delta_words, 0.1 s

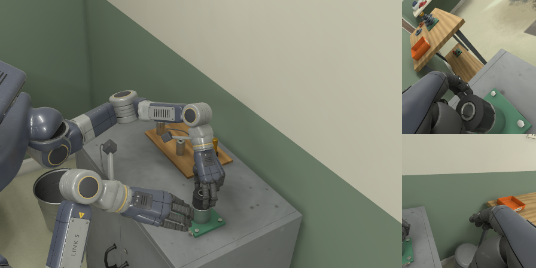R -33 802 823, 24 85 47, 97 -18 -17, 96, tips 15 -12 123, 21 106 124, 4 106 125, -13 107 122, -28 104 102. L 66 978 1080, 0 100 1, -38 -1 93, 63, tips 15 -8 124, 23 -86 125, 6 -86 125, -10 -40 63, -21 -39 58. Base. Camera 1079, 4 58 82, 100 -6 0

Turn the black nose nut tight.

R right 0 tipaway 0 L near 1 ccw 24 open 1t500499500i500500500m500500500r500500502l500500502 B500500500
